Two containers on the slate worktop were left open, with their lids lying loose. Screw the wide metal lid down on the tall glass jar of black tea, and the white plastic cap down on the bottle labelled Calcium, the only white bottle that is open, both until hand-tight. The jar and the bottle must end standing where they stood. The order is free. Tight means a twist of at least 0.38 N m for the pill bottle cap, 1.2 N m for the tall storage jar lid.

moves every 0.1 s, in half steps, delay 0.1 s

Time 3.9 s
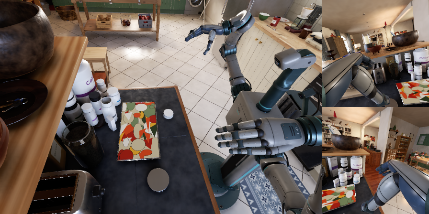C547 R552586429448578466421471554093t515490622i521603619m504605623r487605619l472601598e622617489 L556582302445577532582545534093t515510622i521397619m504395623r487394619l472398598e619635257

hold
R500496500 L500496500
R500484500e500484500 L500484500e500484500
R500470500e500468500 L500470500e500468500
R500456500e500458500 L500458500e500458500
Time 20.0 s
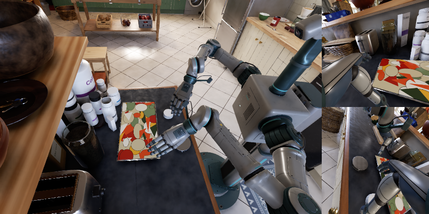C547 R542650379500600500451500413093t515484619i521609615m504611620r487611616l471607594e586613478 L508646333454584529569513572093t515530610i521376605m504375609r487375606l470381583e596614264

R497534412500490502500e449506439 L414472452534466535500
R499534424500492502500e458508443 L417476457532468535500
R499530443498494500500 L431480468525476529500e480514510
R499524463498496500500 L449488482516484522500e476542509
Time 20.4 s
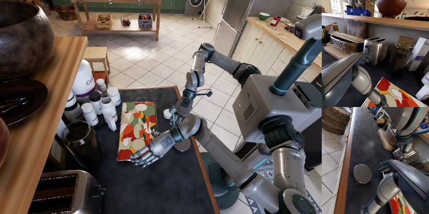C547 R542658362500600501458501409093t515484619i521609615m504611620r487611616l471607594e577615465 L489640322428562532546508588093t515530610i521376605m504375609r487375606l470381583e593616265

R500520469 L455490489515486517500e474568509
R500522471500498502500e491504486 L453494489513486515500e470578517
R498530467e487510475 L441500488513486515500e466578530
R498534467 L432508495513486515500e460568539
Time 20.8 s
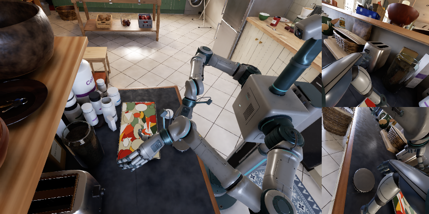C547 R542663355500600500460500409093t515484619i521609615m504611620r487611616l471607594e574617460 L479637319418549530536503593093t515530610i521376605m504375609r487375606l470381583e586631269

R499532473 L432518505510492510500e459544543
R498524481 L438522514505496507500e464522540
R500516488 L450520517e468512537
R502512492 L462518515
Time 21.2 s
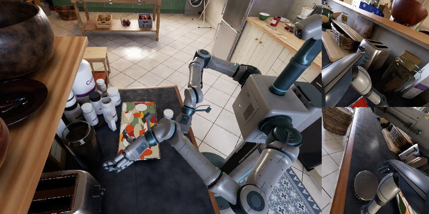C547 R541669349500600501460501409093t515484619i521609615m504611620r487611616l471607594e572619456 L464641319414542528530500595093t515530610i521376605m504375609r487375606l470381583e578638278

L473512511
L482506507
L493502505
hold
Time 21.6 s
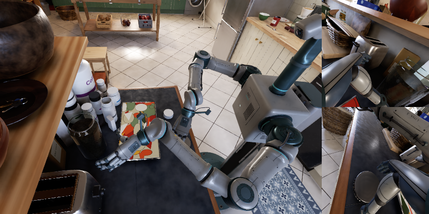C547 R541670349500600500460500409093t515484619i521609615m504611620r487611616l471607594e571619456 L459644321414542528530500595093t515530610i521376605m504375609r487375606l470381583e576638281

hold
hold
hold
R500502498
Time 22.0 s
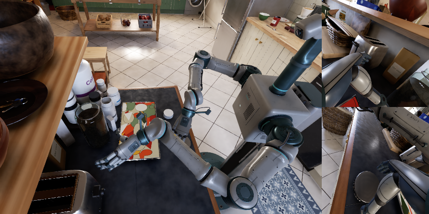C547 R541670349500600500460500409093t515484619i521609615m504611620r487611616l471607594e571619456 L459644321414542528530500595093t515530610i521376605m504375609r487375606l470381583e576638281

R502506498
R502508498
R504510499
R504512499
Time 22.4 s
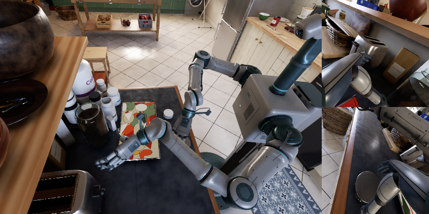C547 R542671348500600500459500409093t515484619i521609615m504611620r487611616l471607594e571620455 L459644321414542528530500595093t515530610i521376605m504375609r487375606l470381583e576638281

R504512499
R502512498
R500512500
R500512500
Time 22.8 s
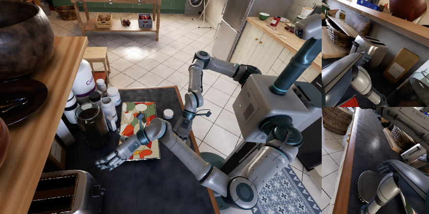C547 R543674348500600500460500409093t515484619i521609615m504611620r487611616l471607594e571621455 L459644321414542528530500595093t515530610i521376605m504375609r487375606l470381583e576638281

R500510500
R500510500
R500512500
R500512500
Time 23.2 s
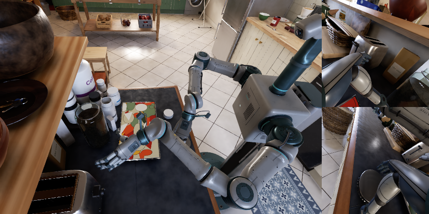C547 R543676348500600500460500409093t515484619i521609615m504611620r487611616l471607594e571622455 L459644321414542528530500595093t515530610i521376605m504375609r487375606l470381583e576638281

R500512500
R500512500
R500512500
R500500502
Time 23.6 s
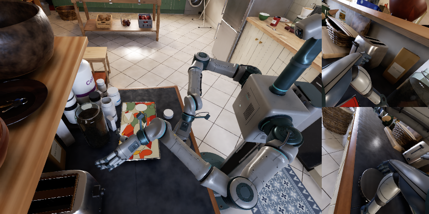C547 R543678348500600500459500409093t515484619i521609615m504611620r487611616l471607594e571622455 L459643321414542528530500595093t515530610i521376605m504375609r487375606l470381583e576638281

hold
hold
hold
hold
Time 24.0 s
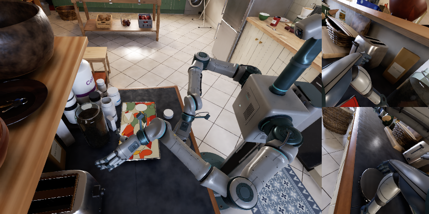C547 R543678348500600500459500409093t515484619i521609615m504612620r487611616l471607594e571622455 L459644322414542528530500595093t515530610i521376605m504375609r487375606l470381583e576638281

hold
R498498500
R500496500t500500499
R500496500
